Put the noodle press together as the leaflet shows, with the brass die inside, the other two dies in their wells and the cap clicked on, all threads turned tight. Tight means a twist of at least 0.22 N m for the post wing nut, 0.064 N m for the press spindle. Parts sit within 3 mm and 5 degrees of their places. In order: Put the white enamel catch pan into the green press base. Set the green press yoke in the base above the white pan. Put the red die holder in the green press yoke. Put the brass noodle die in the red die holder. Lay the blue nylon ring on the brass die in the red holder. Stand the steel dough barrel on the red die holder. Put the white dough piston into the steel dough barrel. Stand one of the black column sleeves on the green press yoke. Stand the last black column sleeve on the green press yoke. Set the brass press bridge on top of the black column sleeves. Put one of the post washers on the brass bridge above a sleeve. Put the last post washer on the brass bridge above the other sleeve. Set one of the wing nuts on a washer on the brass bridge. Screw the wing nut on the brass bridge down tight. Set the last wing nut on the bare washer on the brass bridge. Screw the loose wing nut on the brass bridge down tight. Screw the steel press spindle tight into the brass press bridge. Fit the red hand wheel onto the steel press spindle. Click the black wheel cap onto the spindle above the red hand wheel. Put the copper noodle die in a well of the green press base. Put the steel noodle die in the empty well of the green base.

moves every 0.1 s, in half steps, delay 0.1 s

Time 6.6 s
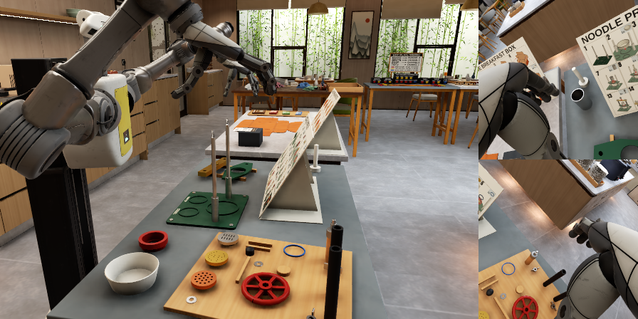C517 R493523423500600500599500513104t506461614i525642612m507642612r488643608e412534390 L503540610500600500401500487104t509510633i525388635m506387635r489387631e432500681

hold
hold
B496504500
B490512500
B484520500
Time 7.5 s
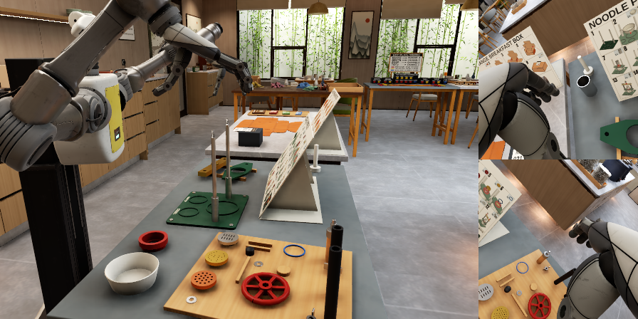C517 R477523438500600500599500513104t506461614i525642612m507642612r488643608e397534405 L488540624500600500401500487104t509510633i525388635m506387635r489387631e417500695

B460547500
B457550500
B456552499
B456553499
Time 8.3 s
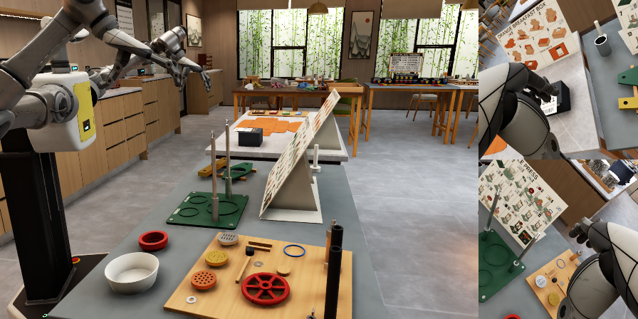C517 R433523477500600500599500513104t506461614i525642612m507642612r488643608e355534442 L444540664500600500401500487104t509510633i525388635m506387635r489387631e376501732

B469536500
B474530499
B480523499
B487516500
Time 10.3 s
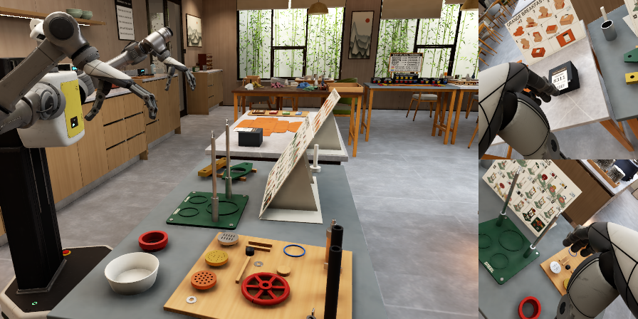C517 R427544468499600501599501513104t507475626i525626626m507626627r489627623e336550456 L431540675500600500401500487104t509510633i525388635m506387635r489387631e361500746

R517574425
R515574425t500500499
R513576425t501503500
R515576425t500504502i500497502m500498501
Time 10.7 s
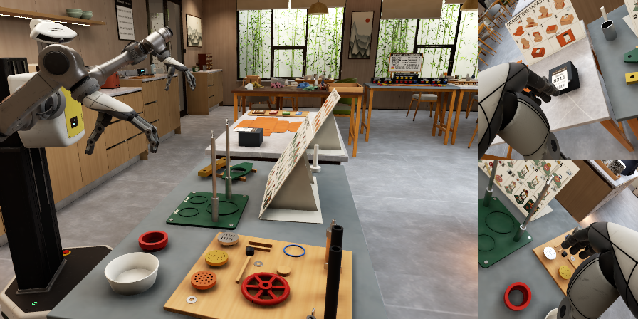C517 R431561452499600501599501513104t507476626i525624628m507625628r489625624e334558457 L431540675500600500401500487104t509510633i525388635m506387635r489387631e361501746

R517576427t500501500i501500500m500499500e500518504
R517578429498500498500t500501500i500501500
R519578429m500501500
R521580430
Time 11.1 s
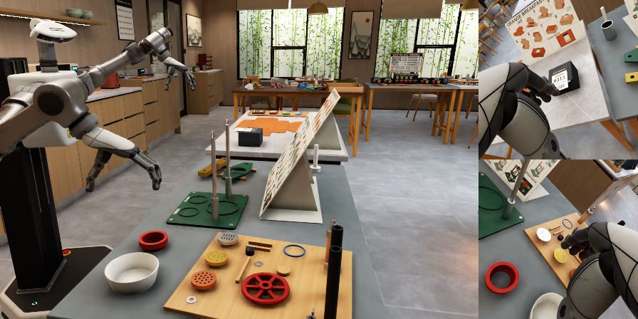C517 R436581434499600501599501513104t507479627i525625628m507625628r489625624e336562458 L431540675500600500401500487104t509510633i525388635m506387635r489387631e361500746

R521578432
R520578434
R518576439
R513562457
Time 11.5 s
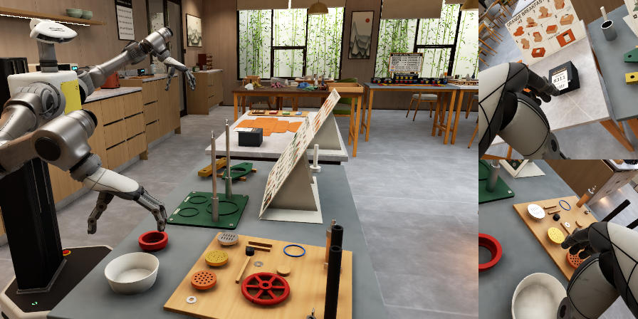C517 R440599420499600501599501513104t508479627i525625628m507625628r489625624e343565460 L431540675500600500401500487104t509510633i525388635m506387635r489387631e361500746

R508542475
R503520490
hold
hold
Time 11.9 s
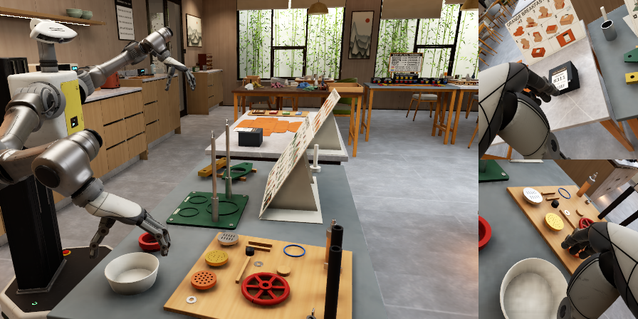C517 R441603418500600501599500513104t508479627i525625628m507625628r489625624e346567461 L431540675500600500401500487104t509510633i525388635m506387635r489387631e361500746

hold
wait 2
R496496502
R496494502
hold
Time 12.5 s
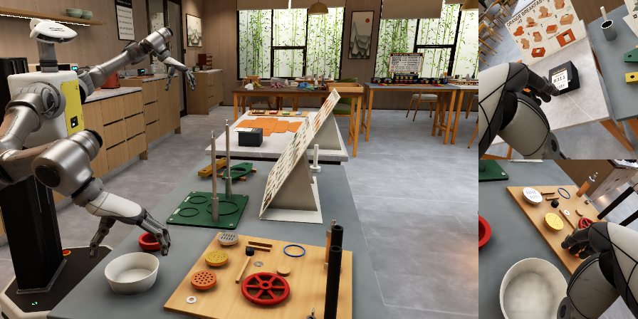C517 R441603418500600500599500513104t508479627i525625628m507625628r489625624e346567461 L431540675500600500401500487104t509510633i525388635m506387635r489387631e361500746

hold
hold
R497518512
R495540520
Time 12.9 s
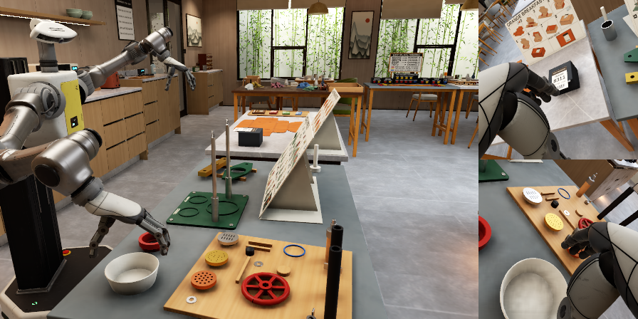C517 R441604419500600500599500513104t508479627i525625628m507625628r489625624e345568461 L431540675500600500401500487104t509510633i525388635m506387635r489387631e361500746

R495548516
R497546508
R496534504
R496522504
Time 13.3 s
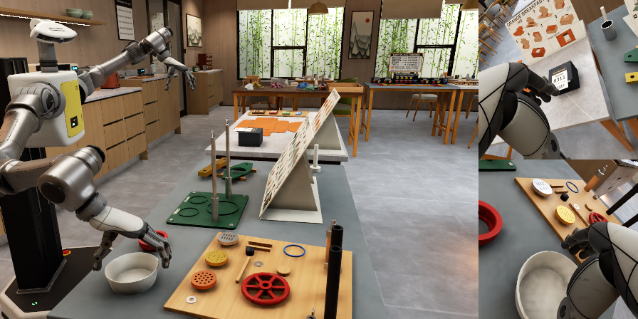C517 R440614421500600500599500513104t508479627i525625628m507625628r489625624e344574462 L431540675500600500401500487104t509510633i525388635m506387635r489387631e361500746

R498510502
hold
hold
Rt500502500i500496502m500497501r500499501
Rt501505502i500492504m500494503r500496503
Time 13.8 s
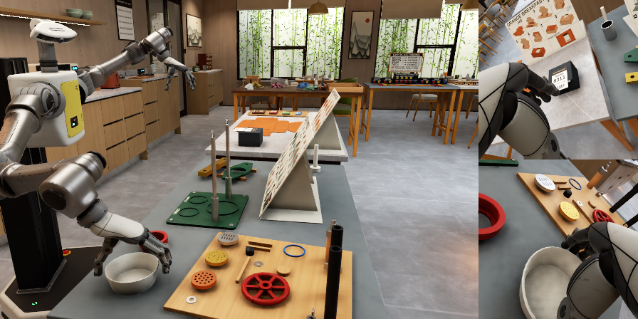C517 R440616421500600500599500513104t508479627i525625628m507625628r489625624e344574463 L431540675500600500401500487104t509510633i525388635m506387635r489387631e361500746

Rt501505503i500493504m500495503r500496503
Rt500504503i500495503m500496503r500495503
Ri500495503m500496503r500495503
Rt500499500i500495503m500495503r500495503
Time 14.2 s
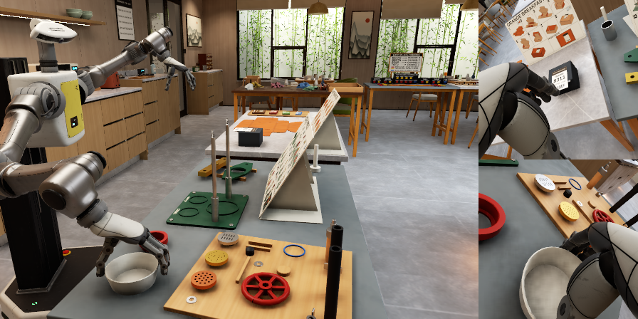C517 R440616421500600500599500513104t508484630i525616633m507618633r489619628e344574463 L431540675500600500401500487104t509510633i525388635m506387635r489387631e361500746

Rm500495503r500495503
Rt500500499i500499500m500494501r500495502
Rm500494501r500495501
Rm500495500r500495500
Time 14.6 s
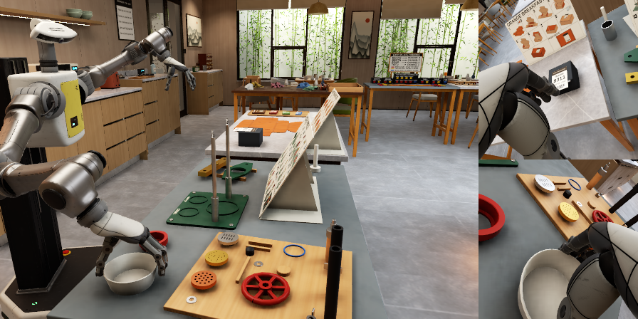C517 R441616421500600500599500513104t508482629i525614634m506610635r489612631e344574463 L431540675500600500401500487104t509510633i525388635m506387635r489387631e361500746

Rt500501500m500495500r500494500
Rt500499500m500495500r500494500
Rt500501500i500497501m500500501
Rt500508502i500495501m500500501
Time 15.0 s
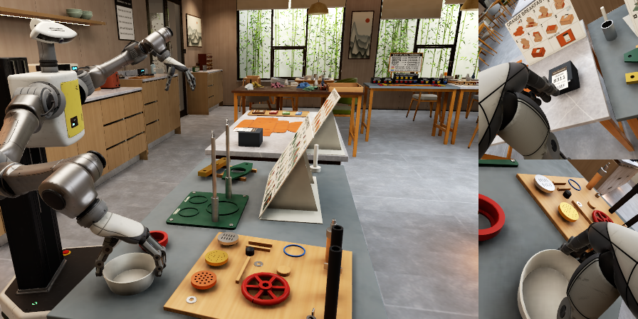C517 R441616421500600500599500513104t508481628i525613634m506607635r489606631e344574463 L431540675500600500401500487104t509510633i525388635m506387635r489387631e361500746

Rt500514504i500493502m500498500
Rt500516504i500492502m500496499
Rt500514504m500496500
Rt499512502m500495500r500499500
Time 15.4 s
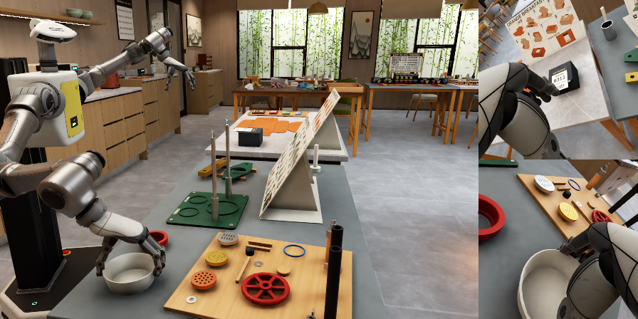C517 R440615421500600500599499513104t508485630i526613635m507608635r489605631e344574463 L431540675500600500401500487104t509510633i525388635m506387635r489387631e361500746

Rt499511502m500494500r500498501
Rt499511502
Rt499511502r500497501
R498498502t499511502r500498500
R500484506t499511502i499491503
R503468514t499510502
R507450538t499510502m500492501
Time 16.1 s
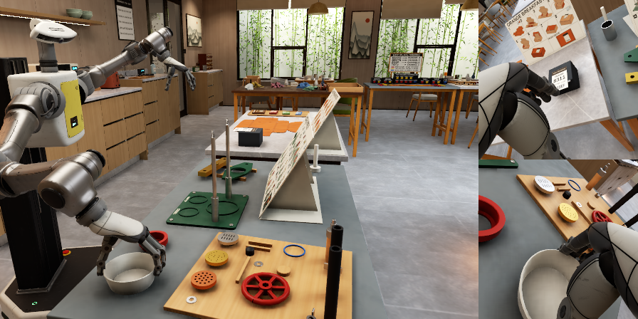C517 R441614421500600500599500513104t508486630i526612635m507609635r489606631e343573462 L431540674500600500401500487104t509510633i525388635m506387635r489387631e361500746

R513440565t499509501r501496500
R514438585500498500500t499509501i498491502
R516440593500496500500t498509501
R515446597500494500500t498508501
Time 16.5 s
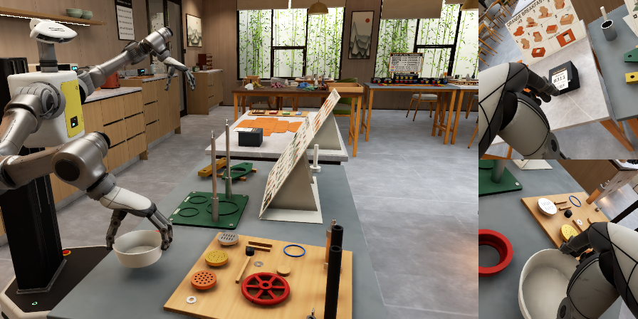C517 R444601438500600499599500514104t508487631i525612635m507610636r489606631e340572461 L431540675500600500401500487104t509510633i525388635m506387635r489387631e361500746

R515448601502494500500t498508501m500491500
R511452605502492500500t498508501i499493502
R509458606502490500500t498508501
R505466608502490500500t498508501
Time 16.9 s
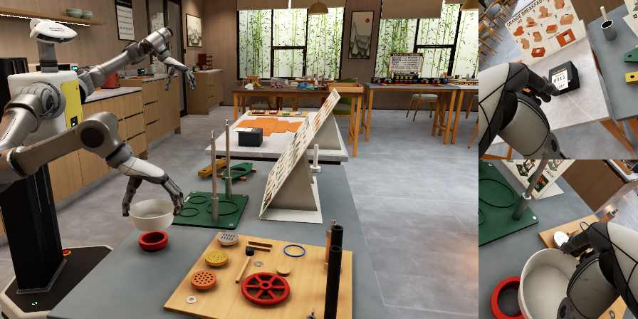C517 R447591460500600499598500520104t508487630i525612635m507610635r489606631e341571461 L431540675500600500401500487104t509510633i525388635m506387635r489387631e361500746

R504470610502490500500t498507501
R504476612502490498500t497507501
R506482612502490498500t497507501
R508490614502490500500t497507501
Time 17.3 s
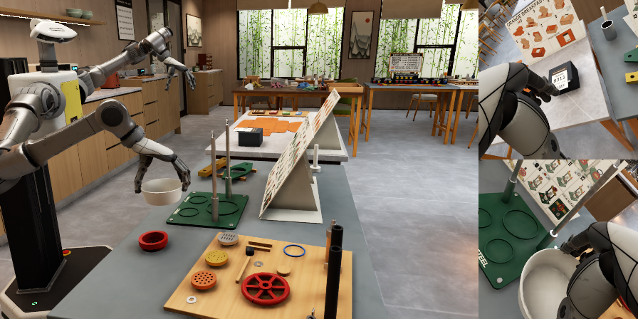C517 R449587484500600499596500526104t508486630i525612635m507609635r489606631e345571462 L431540675500600500401500487104t509510633i525388635m506387635r489387631e361500746

R514496613502490500500t497507501
R524504609502492500500t497507501
R537512602502494500500t497507501
R558524584t497507501m499491501
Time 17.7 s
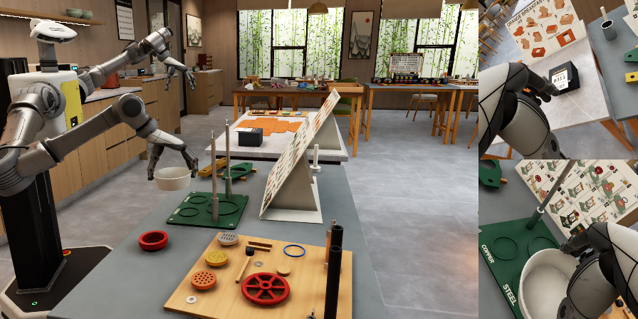C517 R454589506500600499595501532104t508486630i525611635m507609635r489606631e357572465 L431540675500600500401500487104t509510633i525388635m506387635r489387631e361500746

R577534563t497507501r501496501
R589540538t497507501
R595542517t497507501m500491501
R594542503t497507501
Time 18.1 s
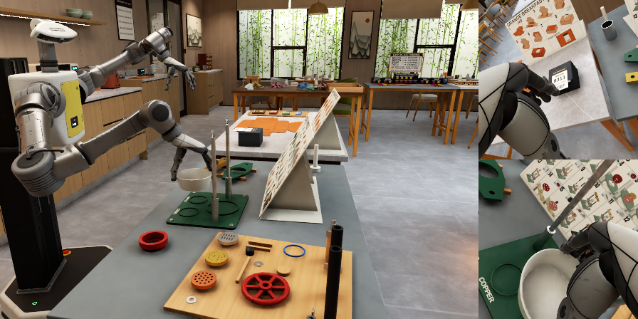C517 R473598515499600500595501532104t508486630i525611635m506609636r489606631e373577475 L431540675500600500401500487104t509510633i525388635m506387635r489387631e361500746

R586540494t496508501
R558536492t496508501
R530530494t496508501
R510516495t496508501
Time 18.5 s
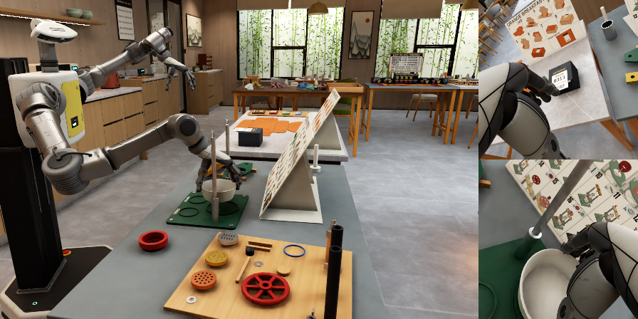C517 R485605514499600501595501532104t508486630i525611635m506609636r489606631e381579482 L431540675500600500401500487104t509510633i525388635m506387635r489387631e361500746

Rt496508501
Rt496508501i500494502
Rt496508501
R500498502t496507500
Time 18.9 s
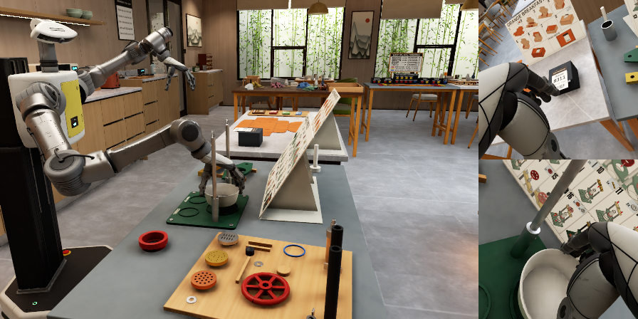C517 R486607514500600500595500532104t508486630i525612635m506609636r489606631e381580482 L431540675500600500401500487104t509510633i525388635m506387635r489387631e361500746

R500504500t496507500i499492502
R502510500500500498500t496508500
R500516500t496508501
R498518500t496508501
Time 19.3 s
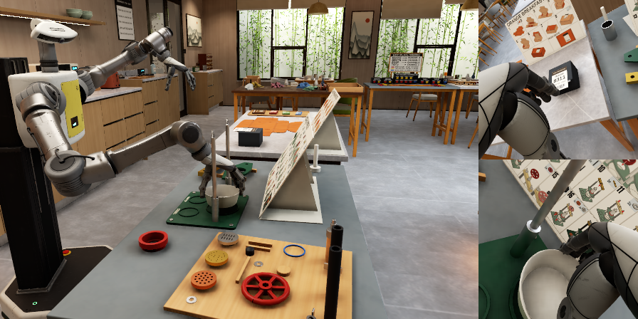C517 R487609514501600501595499532104t508486630i525611635m507609636r489605631e381581482 L431540675500600500401500487104t509510633i525388635m506387635r489387631e361500746

R498518500t496507501
R498516500t496507501
Rt496508501
Rt496508501i499495501
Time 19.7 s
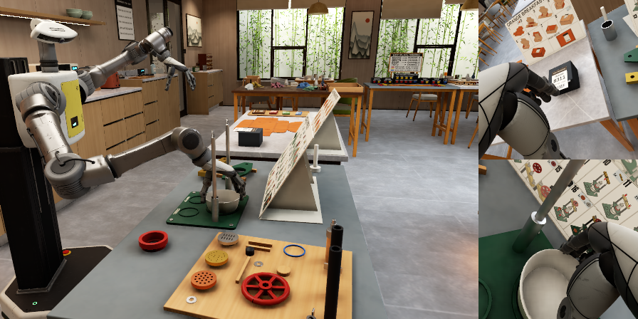C517 R487613514501600501595499532104t508486630i525611635m507609636r489605632e380583483 L431540675500600500401500487104t509510633i525388635m506387635r489387631e361500746

Rt496508501
Rt496508501
R498498502t497506501i499496501m500494500r501498500
Rt499502500i500499500m500498500r500499500
Rt500499500i500501500m500501500r500501500
Rt500499499
Ri500501500m500501500r500501500
Rt500500499r500501500
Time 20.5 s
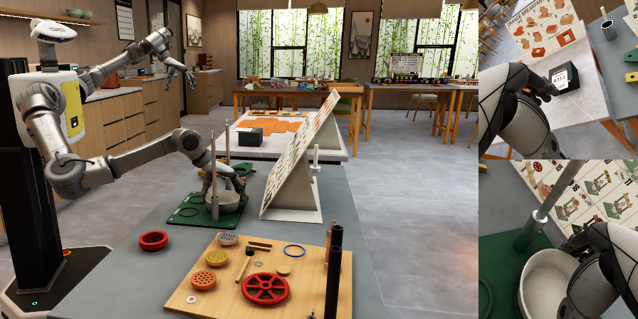C517 R487613514501600500595499532104t508483628i525613635m507611636r489607631e380583483 L431540675500600500401500487104t509510633i525388635m506387635r489387631e361500746

Rt500497499i500502499m500503499r500503500
Rt499495499i500504498m500504499r500504500
Rt500497499
Ri500505497m500506497r500506499
R498494500i500505497m500506496r500508497
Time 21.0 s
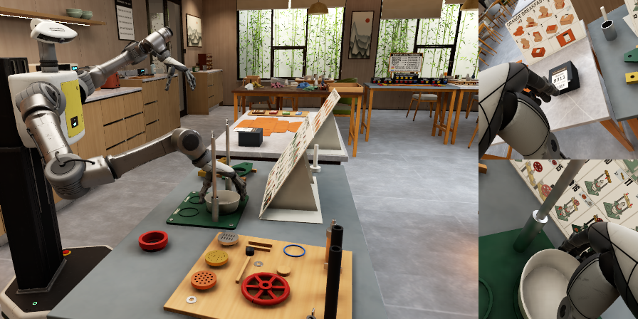C517 R487613514501600500595499532104t508480627i525618632m507617633r489613631e380583483 L431540675500600500401500487104t509510633i525388635m506387635r489387631e361500746

R496480500m500505497r500509496
R488464501t500501500i500502499
R464452504t500502501r500503498
R438444508
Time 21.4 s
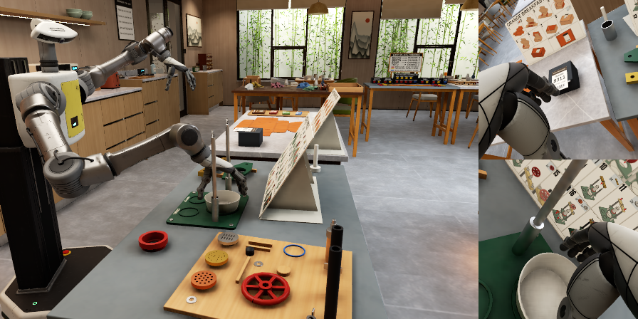C517 R484607514501600500595499532104t508481627i525621630m507620631r489621627e379581480 L431540675500600500401500487104t509510633i525388635m506387635r489387631e361500746

R421440518500502500500t500501501
R414440528500506502500e462494473
R417444546500514502500
R430452565500520502500
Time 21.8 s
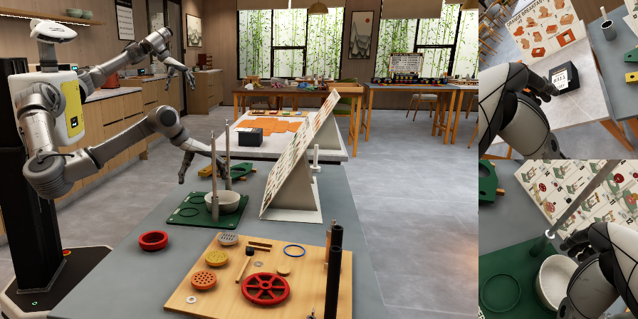C517 R467595520502600500596498527104t508482628i525621630m507620631r489621627e370579474 L431540675500600500401500487104t509510633i525388635m506387635r489387631e361500746

R458466587500526502500
R485478603500528502500
R508490610500530502500
R524500609500530502500
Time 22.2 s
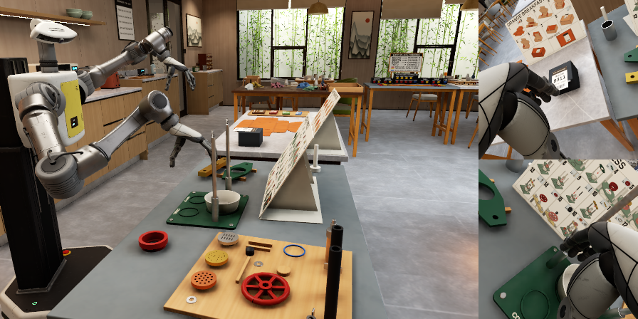C517 R463590540501600500600499506104t508482628i525621630m507620631r489621627e381582483 L431540675500600500401500487104t509510633i525388635m506387635r489387631e361500746

R533506606500532502500
R541510603500532500500
R547512599500530500500
R551516597500530500500
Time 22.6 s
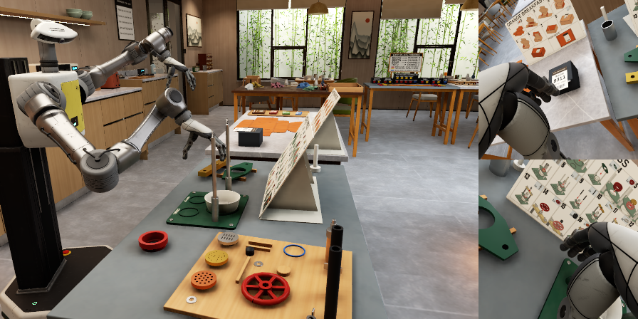C517 R473593565500600500598500479104t508482628i525621630m507620631r489621627e400585505 L431540675500600500401500487104t509510633i525388635m506387635r489387631e361500746

R555518592500528500500
R560520590500526498500
R564520586500524498500
R566522584500518498500
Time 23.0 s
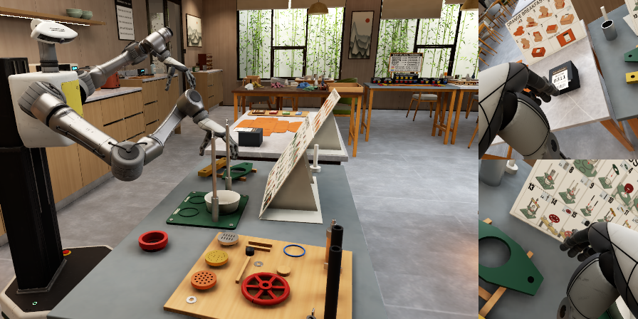C517 R485597582499600500593501462104t508482628i525621630m507620631r489621627e412583529 L431540675500600500401500487104t509510633i525388635m506387635r489387631e361500746

R566526578500510498500
R561530568
R545532545e513484549
R526530522
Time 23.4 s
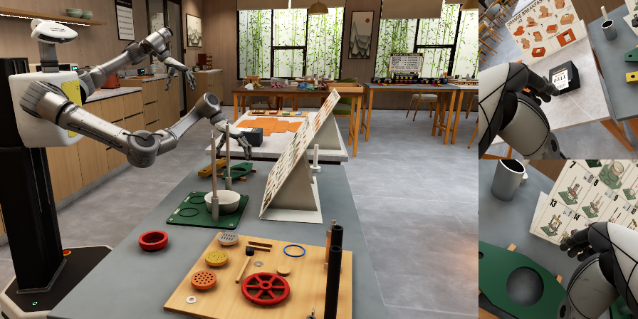C517 R498604598499600499591500458104t508482628i525621630m507620631r489621627e417579546 L431541675500600500401500487104t509510633i525388635m506387635r489387631e361500746

R508518505
hold
hold
R500500496
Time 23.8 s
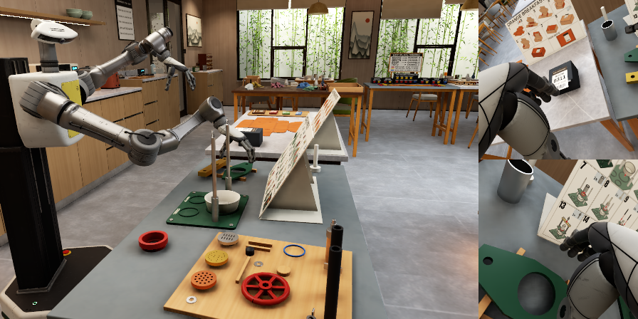C517 R499605598500600499591500458104t508482628i525621630m507620631r489621627e417579546 L431540675500600500401500487104t509510633i525388635m506387635r489387631e361500746

hold
Rt500501501i500498501
Rt500503502i500496502m500498501r500499501
Rt501507504i500494504m500495503r500496502
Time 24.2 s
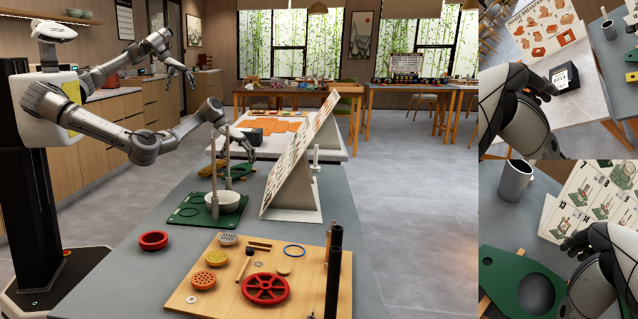C517 R499606598500600500591500458104t508484630i525618632m507619632r489620627e417579546 L431540675500600500401500487104t509510633i525388635m506387635r489387631e361500746

Ri500492504m500493504r500494504
Rt501505503i500495503r500494504
Rr500496502
hold
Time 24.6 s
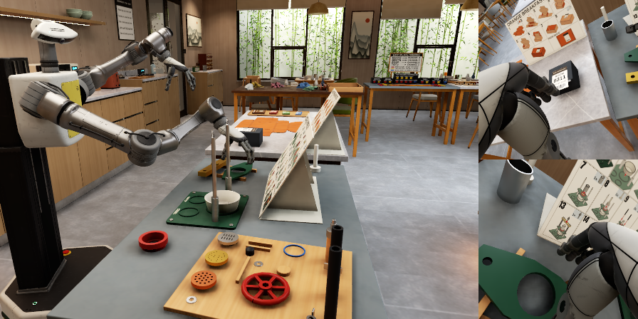C517 R499606598500600500591500458104t509490633i525611635m507613635r489614631e417579546 L431540675500600500401500487104t509510633i525388635m506387635r489387631e361500746

hold
R500518506
R505540512
R505548510
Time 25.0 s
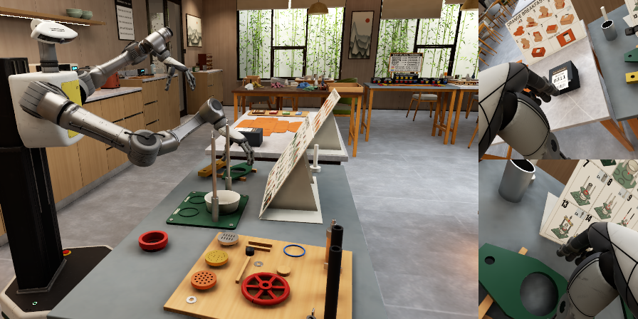C517 R500610599500600499591500458104t509490633i525611635m507613635r489613631e416581548 L431540675500600500401500487104t509510633i525388635m506387635r489387631e361500746

R502542506502500498500
R500530502
R498520498
R498510498
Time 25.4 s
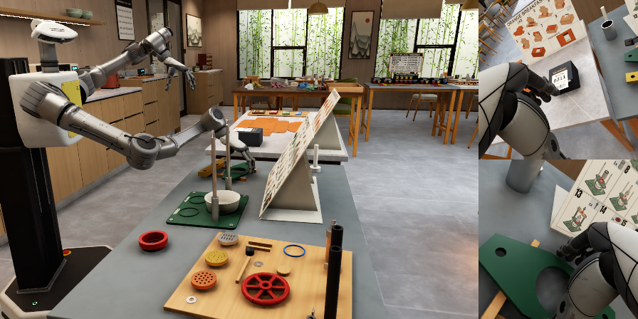C517 R501617601500600500591500458104t509490633i525611635m507613635r489613631e415584549 L431540675500600500401500487104t509510633i525388635m506387635r489387631e361500746

hold
hold
Rt501504501i500501500m500498500r500498500
Rt501508501i500497500m500495500r500494500
Rt502510501i500493500m500491500r500491500
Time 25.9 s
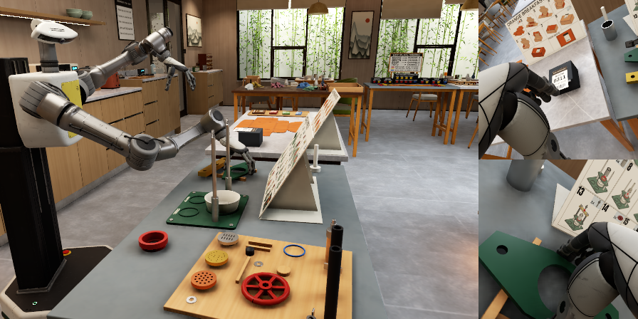C517 R501618601500600500591500458097t510496634i525608636m507609635r489609631e414584549 L431540675500600500401500487104t509510633i525388635m506387635r489387631e361500746

Rt501509500i500491500m500490500r500490500
Rt500502500i500499500m499500500r500496500
Rt500512502i499497502m500500501
Rt500523502i499492502m500498500r500497501
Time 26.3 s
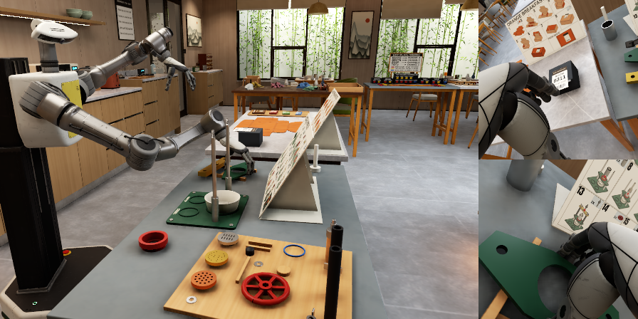C517 R501618601501600500591500458094t510496634i525606636m506607635r489605631e414584549 L431540675500600500401500487104t509510633i525388635m506387635r489387631e361500746

Rt501525502i499488502m500494500r500496501
Rt500524501i500486502m500493500
Rt500524500m500493500r500496501
Rt500524500
Rt500524500
Rt500524501
Rt500524501
Rt500524501
R498498496t500524501r500497500
Rt500524501
R498498496t500524501
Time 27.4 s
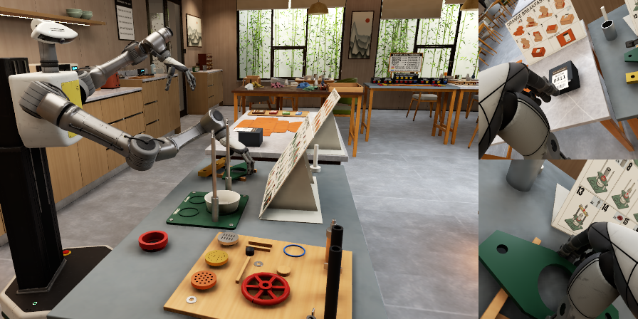C517 R501618600501600500591500458091t510499634i525605636m507606635r489606631e414584549 L431540675500600500401500487104t509510633i525388635m506387635r489387631e361500746

Rt500524501r500496501
Rt500524501
Rt500524501
R498488496t500524501
R496468494t500524501r500497500
R489446487t500524500i499488501
R476426472t500524500e510478471
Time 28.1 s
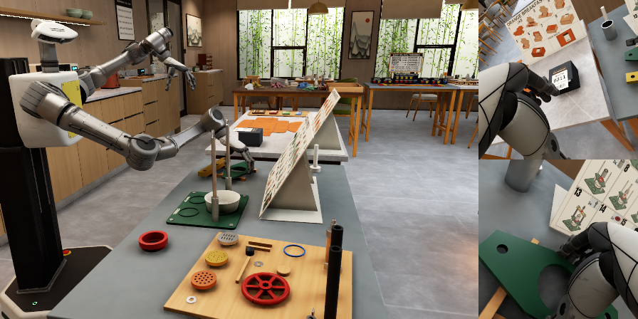C517 R500614599501600500591499458091t510499634i525605636m507606635r489606631e415583547 L431541675500600500401500487104t509510633i525388635m506387635r489387631e361500746

R467414458t500524501r500496501e507478457
R464408448t500524501e507476455
R462406446t500524501e505476458
R462404446t500524501r500497500e507472463
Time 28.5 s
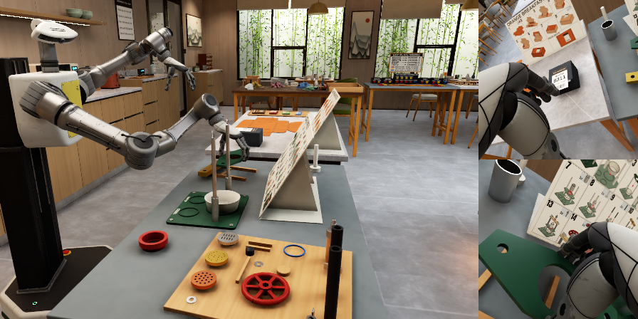C517 R492594589501600500591499458091t510499634i525605636m507606635r489606632e416579537 L431540675500600500401500487104t509510633i525388635m506387635r489387631e361500746

R464402448t500524501e510466469
R466400450t500524501e512454465
R469400452t500524501r500496501e514420439
R472398450t500524501e512386419
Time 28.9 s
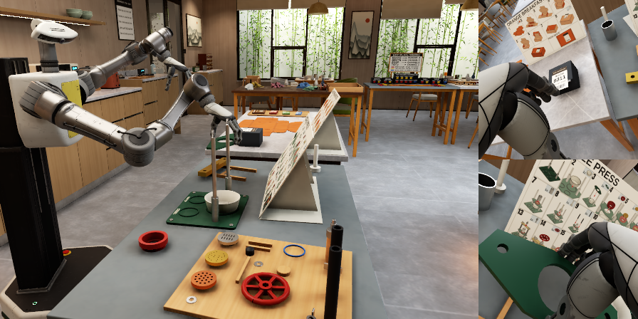C517 R486576580501600501591499458091t510499634i525605636m507606635r489606631e418568526 L431540675500600500401500487104t509510633i525388635m506387635r489387631e361500746

R476396448t499524501e505384423
R478396445500498502500t499524501r500497500e495396434
R482402439500494502500t499524501e485404435
R487408431500488502500t499524501e471398424
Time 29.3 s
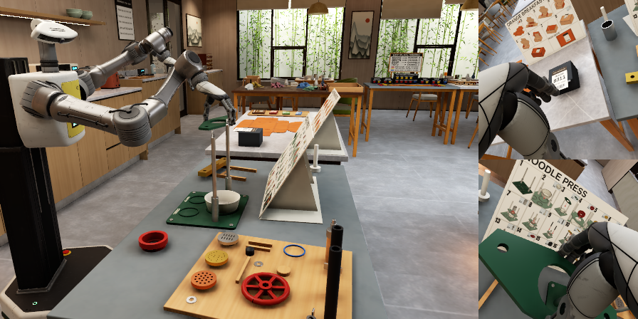C517 R482555569501600500591499459091t510499634i525605636m507606635r489606631e417546510 L431540675500600500401500487104t509510633i525388635m506387635r489387631e361500746

R494420418500482502500t499524501e454398413
R499434406502480500500t499524501r500496500e437406408
R505454395502480500500t499524501e432434415
R508474391502482500500t499524501e437470428
